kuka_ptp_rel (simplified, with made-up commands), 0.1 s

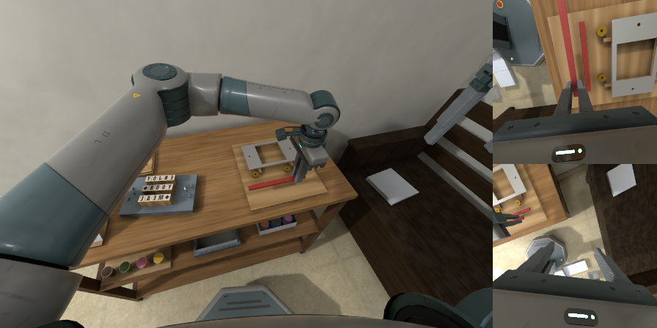R joints 124 82 -91 121 -68 115 -118, 388 -474 325, 0 0 -100, -30 -96 0, 102. L joints 92 -10 -98 86 92 -81 16, 495 -203 84, 2 0 -100, 98 18 2, 13. Torso joints 666. Base. Camera 132 -10 587, 65 -4 -76, -6 -100 0

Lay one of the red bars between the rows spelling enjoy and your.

R: PTP_REL {A1 -0.23, A2 0.23, A3 -0.17, A4 0.26, A5 -0.28, A6 -0.32, A7 -0.10}
L: PTP_REL {A1 0.32, A2 3.22, A3 -0.80, A4 4.45, A5 -1.52, A6 0.06, A7 0.26}
L: GRIP(7.9)
SET_torso({t1 3.1})
